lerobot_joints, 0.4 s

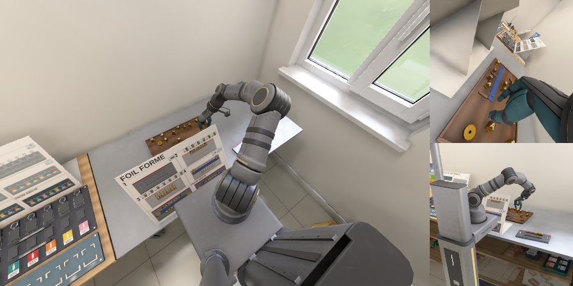R joints 65 54 46 91 -1 58 -107, 454 -130 116, 1 0 -100, 21 98 0, 13, tips 13 21 105, 13 57 106, 6 37 62. Torso joints 588. Base. Head -34 58. Camera -3 119 766, 44 -30 -84, -57 -82 0
{"j1.pos": 65.1, "j2.pos": 54.3, "j3.pos": 46.0, "j4.pos": 90.9, "j5.pos": -0.7, "j6.pos": 57.6, "j7.pos": -107.2, "grip.pos": 16, "thumb_x.pos": 12.6, "thumb_y.pos": 21.3, "thumb_z.pos": 105.1, "index_x.pos": 13.0, "index_y.pos": 57.3, "index_z.pos": 105.5, "middle_x.pos": 5.6, "middle_y.pos": 37.0, "middle_z.pos": 61.8, "t1.pos": 587.9, "forward.pos": 0.0, "left.pos": 0.0, "turn_left.pos": 0.0, "pan.pos": -34.5, "tilt.pos": 57.6}

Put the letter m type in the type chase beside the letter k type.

{"j1.pos": 49.4, "j2.pos": 54.4, "j3.pos": 49.0, "j4.pos": 95.9, "j5.pos": -2.9, "j6.pos": 52.3, "j7.pos": -102.6, "grip.pos": 17, "thumb_x.pos": 12.4, "thumb_y.pos": 21.5, "thumb_z.pos": 105.1, "index_x.pos": 12.9, "index_y.pos": 57.4, "index_z.pos": 105.5, "middle_x.pos": 5.6, "middle_y.pos": 37.1, "middle_z.pos": 62.0, "t1.pos": 587.8, "forward.pos": 0.0, "left.pos": 0.0, "turn_left.pos": 0.0, "pan.pos": -34.4, "tilt.pos": 57.5}
